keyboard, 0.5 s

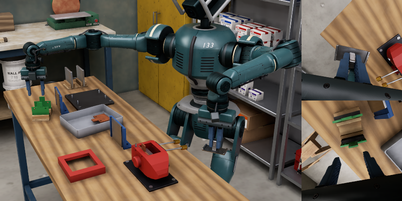R -541 719 1809, 0 100 0, 100 0 7, 50. L 206 653 1189, 0 100 0, -90 0 44, 13. Base. Camera 865, 0 39 92, 100 0 0

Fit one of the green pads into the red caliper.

R> d6 f28 w10 x10 L> x13
